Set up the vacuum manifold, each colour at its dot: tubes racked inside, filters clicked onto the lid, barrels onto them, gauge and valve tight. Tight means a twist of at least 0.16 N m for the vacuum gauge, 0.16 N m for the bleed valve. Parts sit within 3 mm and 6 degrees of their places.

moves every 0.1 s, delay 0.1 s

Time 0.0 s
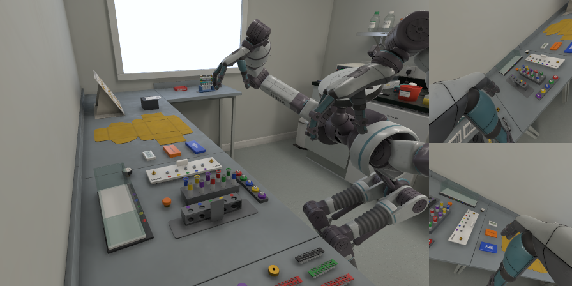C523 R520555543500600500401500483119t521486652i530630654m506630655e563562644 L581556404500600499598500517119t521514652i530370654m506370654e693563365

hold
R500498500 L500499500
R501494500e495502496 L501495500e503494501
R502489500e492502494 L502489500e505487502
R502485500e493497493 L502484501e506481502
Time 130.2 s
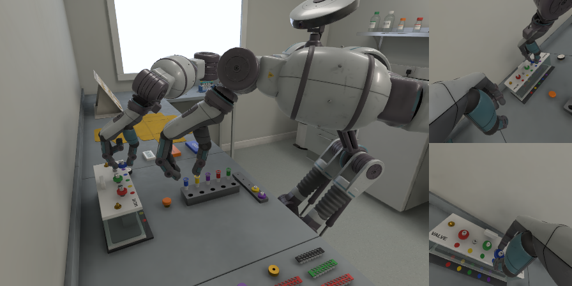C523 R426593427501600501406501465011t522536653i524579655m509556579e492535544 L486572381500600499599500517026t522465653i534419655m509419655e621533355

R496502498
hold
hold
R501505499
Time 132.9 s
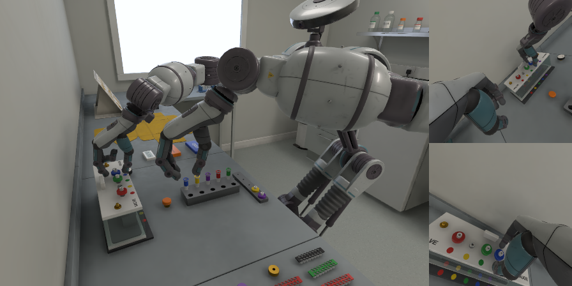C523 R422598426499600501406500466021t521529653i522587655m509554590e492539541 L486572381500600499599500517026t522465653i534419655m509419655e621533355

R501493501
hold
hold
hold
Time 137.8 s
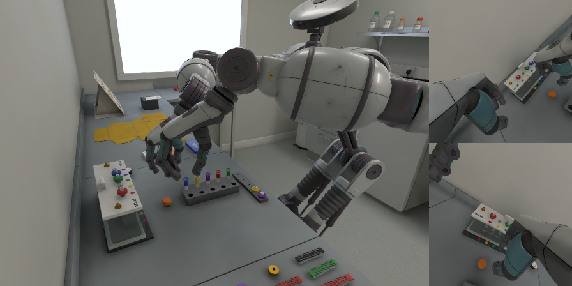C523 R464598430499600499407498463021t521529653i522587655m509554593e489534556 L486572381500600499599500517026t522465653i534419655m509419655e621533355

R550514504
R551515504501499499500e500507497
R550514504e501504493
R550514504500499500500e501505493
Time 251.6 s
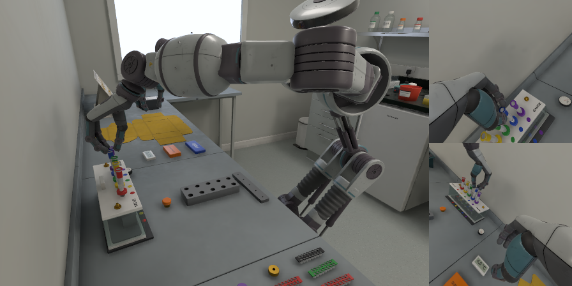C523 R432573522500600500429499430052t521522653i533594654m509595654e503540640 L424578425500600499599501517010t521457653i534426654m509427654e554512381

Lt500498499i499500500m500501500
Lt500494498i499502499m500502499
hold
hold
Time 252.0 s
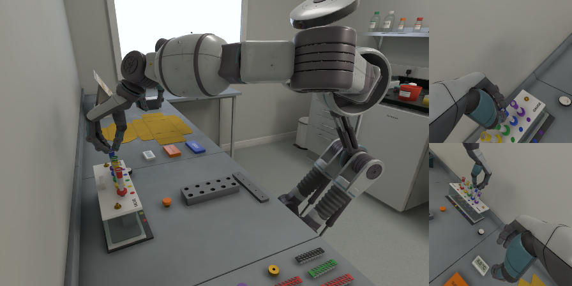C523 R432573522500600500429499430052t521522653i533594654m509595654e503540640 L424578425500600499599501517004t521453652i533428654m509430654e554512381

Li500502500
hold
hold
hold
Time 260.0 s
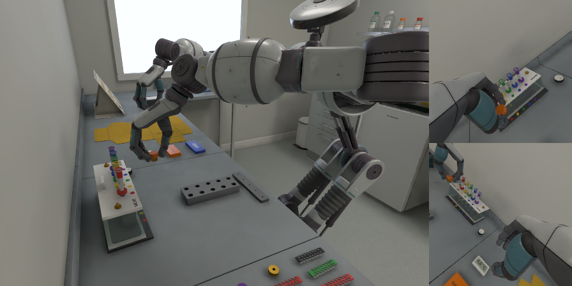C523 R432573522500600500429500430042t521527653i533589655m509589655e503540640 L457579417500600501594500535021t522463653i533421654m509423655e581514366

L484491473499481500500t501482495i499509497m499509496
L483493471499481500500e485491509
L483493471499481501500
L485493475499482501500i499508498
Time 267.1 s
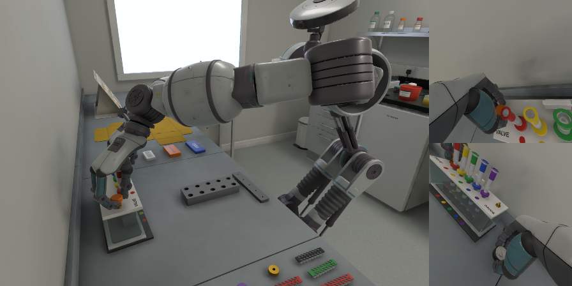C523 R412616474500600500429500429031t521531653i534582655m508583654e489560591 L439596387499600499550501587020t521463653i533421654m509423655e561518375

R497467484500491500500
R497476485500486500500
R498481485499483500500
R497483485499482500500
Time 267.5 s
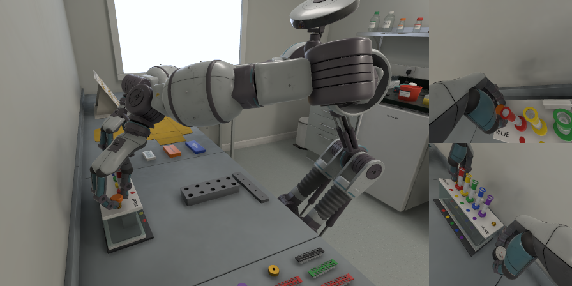C523 R411601468499600500438500421031t521531653i534582655m508583654e487553585 L439596387499600499550501586020t521463653i533421654m509423655e561518376

R497481482500482500500
R497477478500482500500
R496475475500482500500
R496477477500483500500
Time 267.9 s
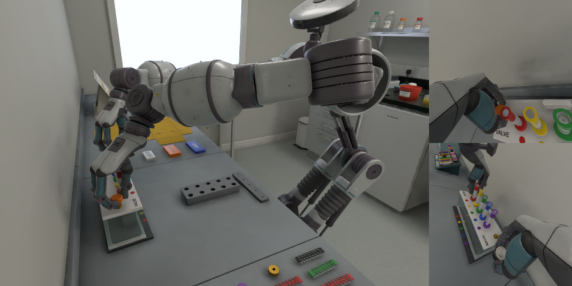C523 R410593460500600499461499408031t521531653i534582655m508583654e487551573 L439596387499600499550501587020t521463653i533421654m509423655e561518376

R497481481500483500500
R497485485500483501500
R497490486500483501500
R497500482500487500500e513481450
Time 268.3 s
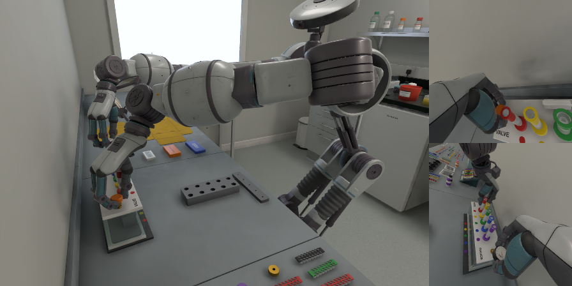C523 R409584452500600499486499401031t521531653i534582655m508583654e489546555 L439596387499600499550501587020t521463653i533421654m509423655e561518376

R497508478500492500500e516481443
R498517483e513495460
R499525492e506508483
R498520500e500509497
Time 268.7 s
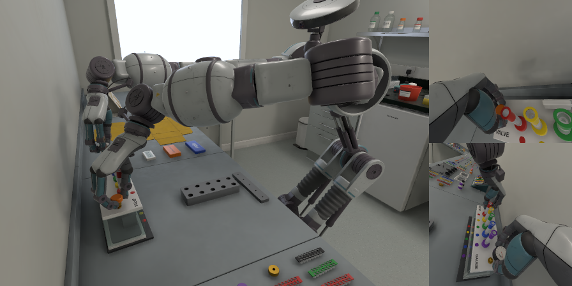C523 R408587444500600498500498400031t521531653i534582655m508583654e495540534 L439596387499600499550501586020t521463653i533421654m509423655e561517376

Re499504500
hold
hold
R501503500
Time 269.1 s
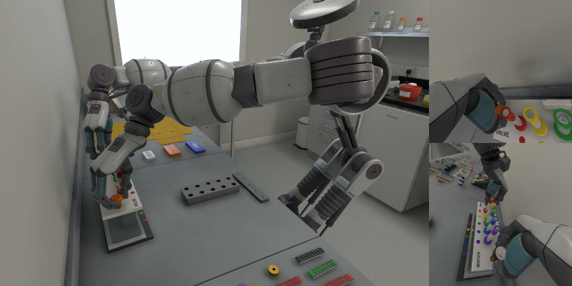C523 R408592444500600498499498400031t521531653i534582655m508583654e495543534 L439596387499600499550501587020t521463653i533421654m509423655e561517376

R501507502
R501508501e497502507
R500506499e499497499
R500505498500499500500e501498495 Lt502483495i499510496
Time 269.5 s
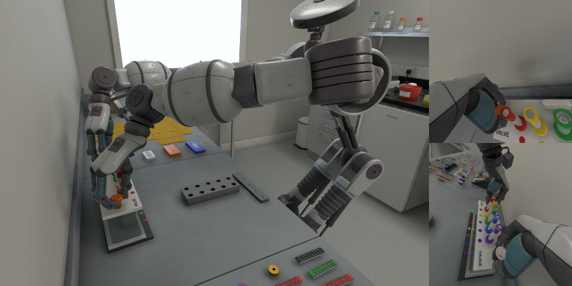C523 R408594444500600499499499400031t521531653i534582655m508583654e494544536 L439596387499600499550501587020t521463653i533421654m509423655e561517376

R500506499e502503497
R499505500e501503499
Re501501500
Lt502484496i498508498m500506498
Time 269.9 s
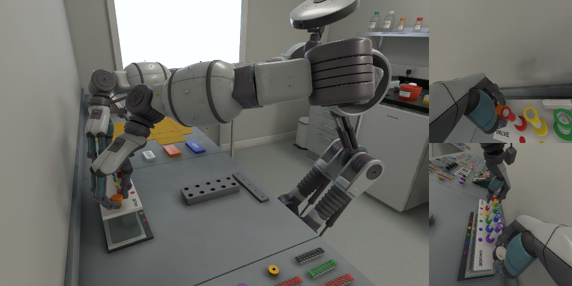C523 R408596444500600499500499400031t521532653i534582655m508583654e495544535 L439597387499600499550501586020t521463653i534422654m509423654e561518375

Lt502483495i498510497m500507497
R500500500500502500500 L500501500500501500500t502484496i498509498m500507498
R500500501500509500500 L500501500500509500500t502483495i498510497
R500501501500517500500 L500501500500518500500e514501491
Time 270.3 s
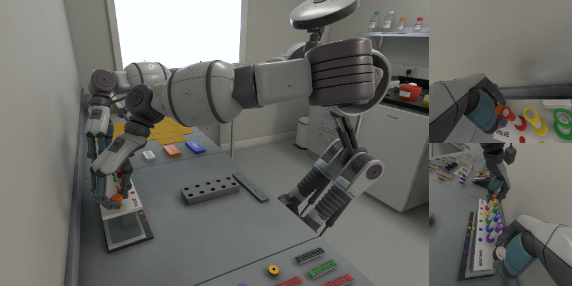C523 R408596444500600499499499400031t521532653i534582655m508583654e495544536 L439597387499600499551501586020t521463653i533421654m509423654e561518375

R500501501499522500500 L500501500500522500500
R501501500499523500500 L500501500500523500500
R501501500499523500500 L500501500500523501500e519504489
R501502500499526500500e494486525 L500501500501527501500e519499491
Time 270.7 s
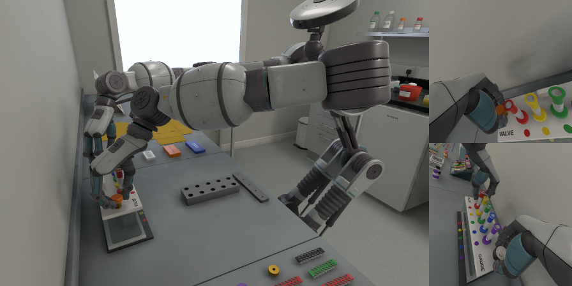C523 R408596444500600499471499404031t520532653i534583655m508584654e490545551 L439597387500600498573501568020t522463653i533421654m509423655e567519371

R501502500500530500500 L501501500501530500500
R500502500500532501500 L500502500501532500500
R501502500500532501500e499490504 L500502500501532500500e514508493
R501502500500531500500i498489497m501491497e500503497 L500502500501531501500
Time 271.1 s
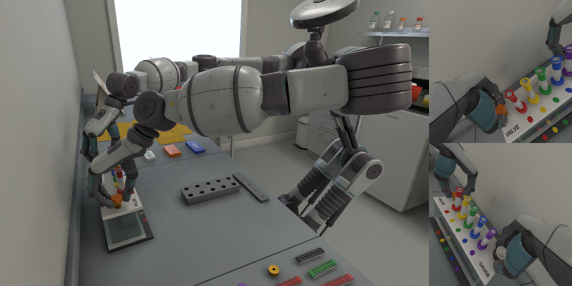C523 R408596444499600499435499424031t520532653i534583655m508584654e488538559 L439597387499600499594501533020t521462653i533421654m509423655e574520368

R500502500500530500500e501512491 L500501500501530501500
R500502499500530501500e502516485 L500501500501530500500
R501502499501531501500e505516481 L499502500501531500500e497527499
R500502499501532500500 L499502500501532500500e492537500
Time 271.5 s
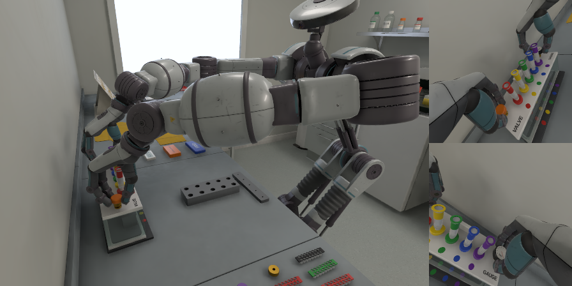C523 R408596444499600499409499460031t521532653i534583655m510584654e489541556 L439597387499600499599501489020t521463653i533421654m509423655e576524366

R500502499501533500500t504517496i498488497 L499502500501532500500e488538503
R501502499501529501500 L500502500501528500500e484531506
R501502500501517501500 L500502501500517500500
hold
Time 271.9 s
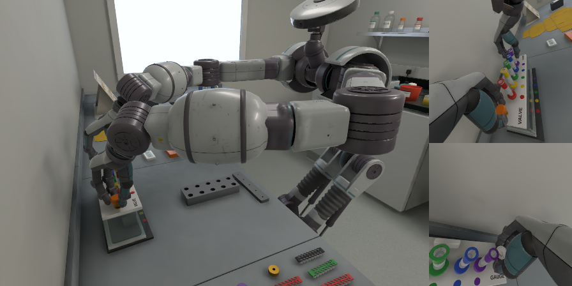C523 R409596443499600499400499503031t521533653i534583655m510584654e491542545 L439597386498600500585502447020t522463653i533421654m509423655e572538367

hold
L500502501
Rt502511497i498492498m499494498 Lt501489497i499506498m500505498
Rt500503500i500498500m500499500 Lt500497500i500501500m500501500
Rt500499500i500501500m500501500 Lt500501500i500499500m500499500
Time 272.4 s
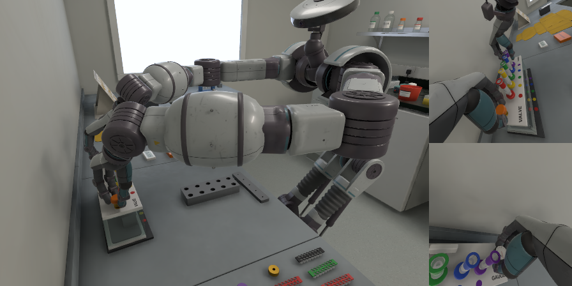C523 R408596443498600500400498508031t522532653i534583655m509584654e492541543 L439597386498600500582502442021t522463653i533421654m509423655e571539367

hold
Rt500499500i500501500m500501500 Li500499500m500499500
Ri500501500m500501500 Lt501500500i500499500m500499500
Rt500496500i500504500m500504500 Lt501503500i500496500m500496500
Rt500494500i499506500m500506500 Lt500505500i500495501m500492500
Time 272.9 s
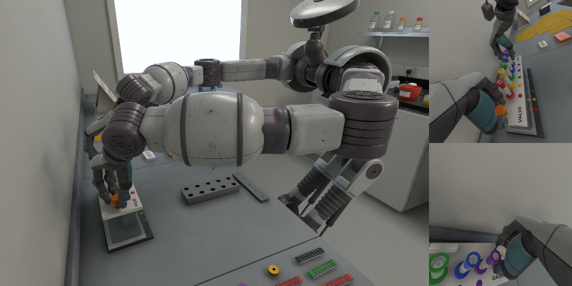C523 R409597443498600500400498508035t521530653i535586655m509586654e492542543 L439597387498600500582502442025t521465653i533420654m509422655e571539367

Rt500496500 Lt500505500i500496500m500491499
Ri499502500m500501500 Lt500502500m500496499
R500500500500496500500 L500500500500496500500i501500500
R500500500500485500500 L500500500500484500500t500499500e509490495
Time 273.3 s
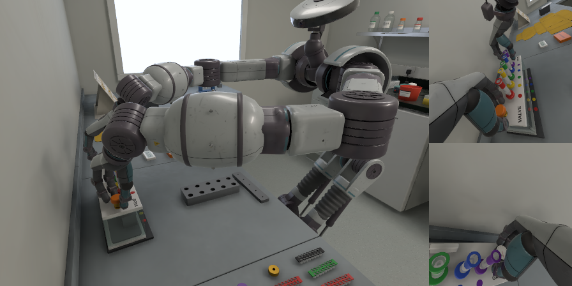C523 R409597443498600500400498508045t521526653i534591655m510591655e492542543 L439597387498600500582502443036t521470653i533415654m509413654e571539367

R500500501500474499500 L501499500500474500500m500501500
R499499502500469499500 L501498501500469500500
R499498502499468500500e493500528 L500498502500468500500
R500500501499468500500e494490524 L500500501500468500500
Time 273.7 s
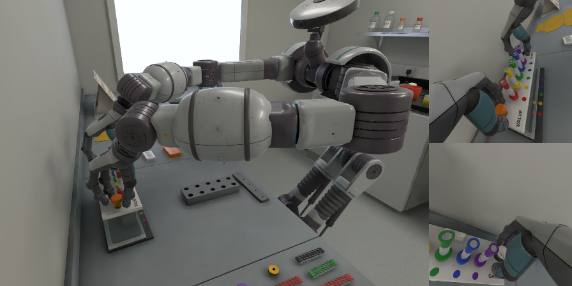C523 R409597443499600501403499477045t521525653i533591655m510590654e490544551 L439597386499600500596501472034t522469653i534415655m509414654e576535365

R499501501499468499500e497485521 L501501501500468500500e503496500
R499499501499468499500e498491513 L500500502500468500500e498507500
R499499501499468499500e499503507 L500500501499468500500e494517503
R499500501499467499500 L499500501499468500500e487521505
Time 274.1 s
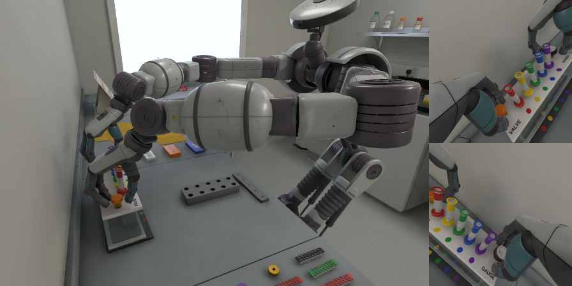C523 R409597444499600500424499436045t521525653i533591655m510590654e488539559 L439597387499600500598501519034t522469653i534415655m509414654e577534365

R498501501499467499500 L499500501499467500500e484522507
R498501500499469499500 L499501501499469500500
R499501499499472499500 L499501501499471499500
R499498500500474500500 L499500500499473499500
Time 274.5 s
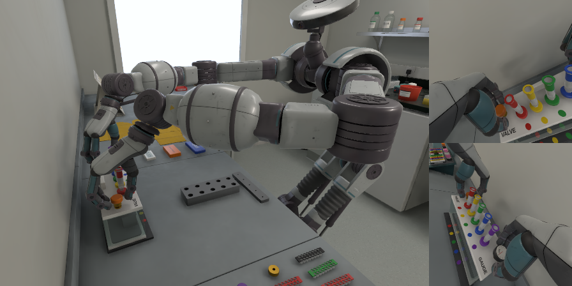C523 R408597444499600499461499408045t521525653i533591655m510590654e489545555 L439597387498600500579501561034t522469653i534415655m509414654e572541367

R500499500500474500500 L500500501499473499500
R501500500500480500500 L501500500499480499500
L500500501499491499500
hold
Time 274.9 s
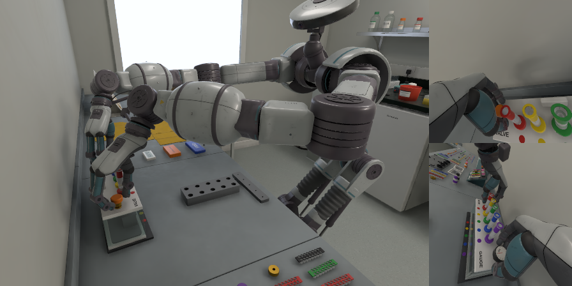C523 R408596444500600498495498400045t521525653i533591655m510590654e493546540 L439597387499600499552501585034t522469653i534415655m509414654e563542371

hold
hold
R499500500500500500500
Rt500503500i500496500m500498500 Lt500498500i500502500m500501500
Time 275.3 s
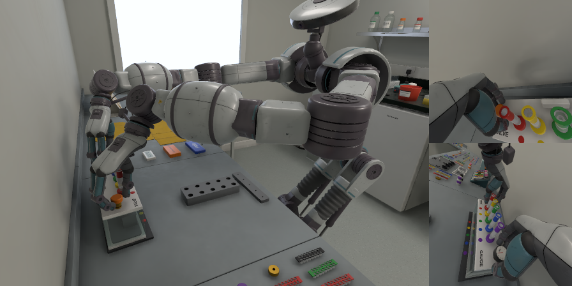C523 R408596444500600499497499400045t521525653i533591655m510590654e494546538 L439597387499600498551502586034t522469653i534415655m509414654e562542372

Rt500505500i500493499m500495500 Lt500495500i500505500m500504500
Rt500505500
Rt500504500i500494500m500495500 Lt500496500i500505500m500504500
Rt500504500i500501500m500495500 Lt500496500i500505500m500504500
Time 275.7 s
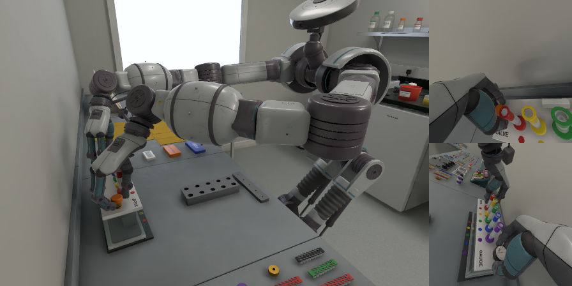C523 R408596444500600499497499400036t521529653i533585654m509586654e494546538 L439597387500600498551502586027t522466653i534419655m509417654e562542372

Rt500502500i500499500m499499500 Li500501500m500504500
Rt500507499i500497499m499497499 Lt499500500i499501500m500499500
Rt501512497i499495499m499495498 Lt500494498i499503499m500501499
Rt501509498i499496499m500496498 Lt501490497i499506498m500504498
Rt501510498i499494499m500494498 Lt501491497
R500500500500502500500 L500500500500502500500i499506498m500505499
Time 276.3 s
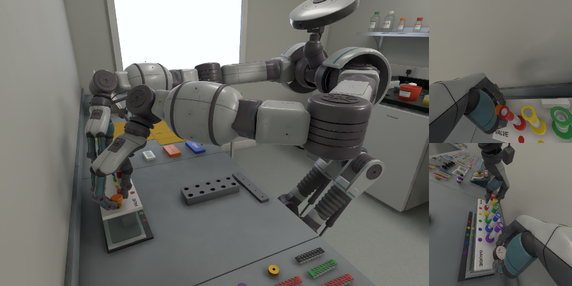C523 R408596444500600499497499400032t521532653i533585654m509585654e494546538 L439597387500600498551502586022t522463653i534421655m509420654e562542372

R500500500500512500500e490499527 L500500500500512500500t501491498
R500500500500521500500t501511498 L501500500500521500500
R501501501500526500500t501512497m500494498 L501500500501526500500t500490498i499506499
R501501500500527500500t501514497i499493499m500493498 L501500500501527500500t500488497i499507498m500505498
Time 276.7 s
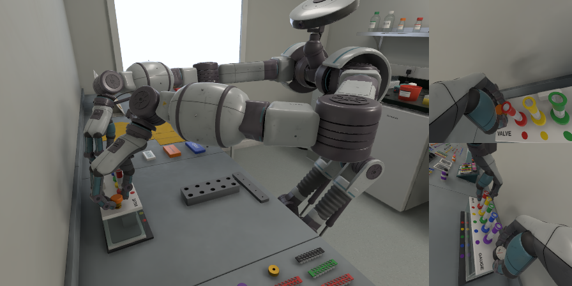C523 R408596444500600499477499403032t521532653i533584655m509584654e491545547 L439597387500600498567502574022t522463653i534421654m509420654e566542370

R501501500500529500500e494484527 L501500500501529501500t500487497i499508498e522496490
R501501500499531501500i499493498 L501501500501532501500
R500502500500532501500 L501500499501533501500t501487497e517497492
R500502500500533500500e500490501 L501500499501533500500
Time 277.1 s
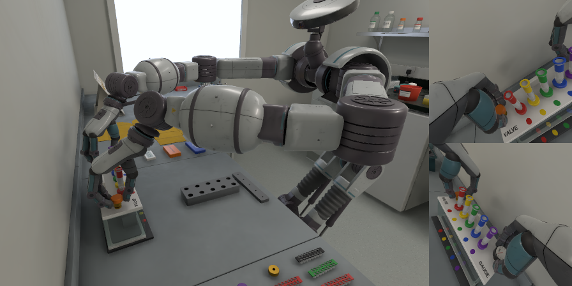C523 R408596444499600499438498422031t521532653i533584655m509584655e488540558 L439597387499600498592501538021t521462653i534422655m509420654e574541366

R500502499500533500500e500505493 L500501499501534500500
R500502499500534500500e502515488 L500501499501534501500
R499502499501534500500e504515479 L500501499501534501500
R499502499501534501500 L499501499501534500500
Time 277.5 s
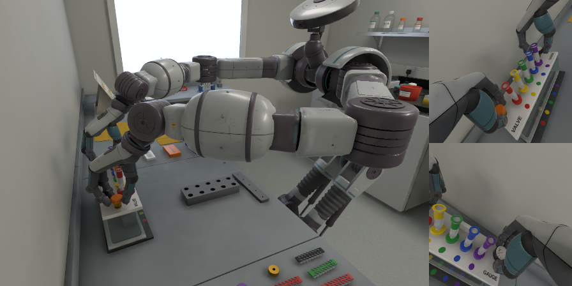C523 R408596443499600499408499460031t521532653i533584654m509584654e488539557 L439597387498600499599501490021t521462653i534421655m509420654e578542364

R499502499501534501500 L499501499501534500500
R499502499501532500500 L499501500500532500500e481515509
R500501499501521500500 L499501500500522500500
R500501500501509500500
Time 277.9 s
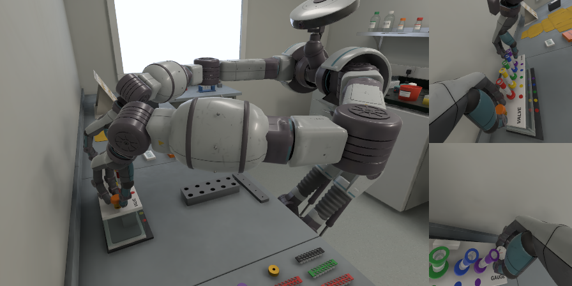C523 R408597443499600499400499505031t520532653i533583654m509584654e491541545 L439597387498600500584502446021t521463653i534422655m509420654e573547367

R500501500501502500500
hold
Rt502511497i500495499m500494498 Lt502490497i499506498
Rt501504499i500498499m500498499 Lt501496499i500502499m500502499
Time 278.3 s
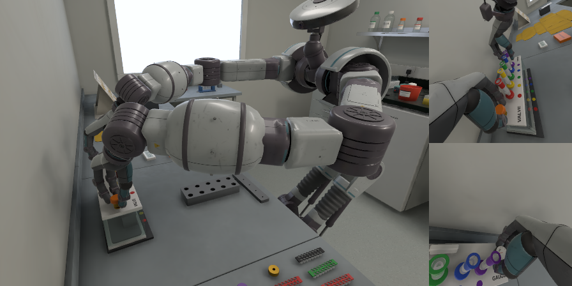C523 R408597443499600500400499508031t520532653i533583654m509584654e492541542 L439597387498600500582502443021t521462653i534422655m509420654e571548367

Rt500499500i500501500m500501500 Lt500501500i500499500m500499500
R500501500
Rt500499500i500501500m500501500 Li500499500m500499500
Rt500499500i500501500m500501500 Lt500501500i500499500m500499500
Rt500497500i500503500m500503500 Lt500502500i500497500m500497500
Rt500495500i500505500m500505500 Lt500505500i500495500m500494500
Rt501496500 Lt501505500i500495500
